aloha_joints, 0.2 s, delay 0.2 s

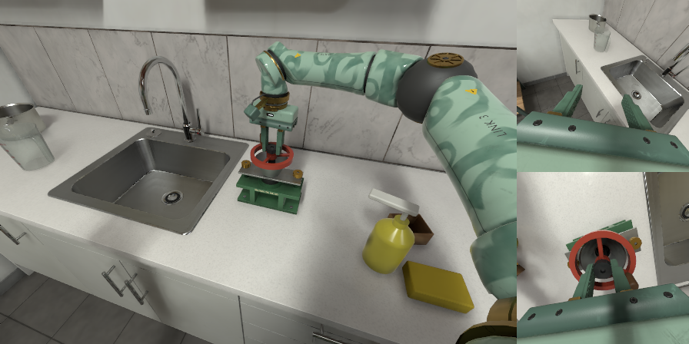R joints 112 39 -109 67 -108 103 -134, 587 -317 1070, 1 0 -100, 79 61 1, 29. L joints 52 46 -24 129 67 -116 -96, 545 286 1170, 86 7 -50, 9 -100 1, 72. Torso joints 350. Base. Head -28 38. Camera 138 -40 1399, 70 -36 -62, -46 -89 0
[0.902, 0.795, -0.428, 2.258, 1.172, -2.025, -1.673, 0.65, 1.952, 0.678, -1.911, 1.172, -1.884, 1.804, -2.345, 0.26, 0.350, 0.000, 0.000, 0.000, -0.482, 0.665]

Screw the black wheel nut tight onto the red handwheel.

[0.901, 0.795, -0.427, 2.258, 1.171, -2.024, -1.674, 0.65, 1.938, 0.675, -1.885, 1.162, -1.912, 1.828, -1.907, 0.17, 0.350, 0.000, 0.000, 0.000, -0.482, 0.665]
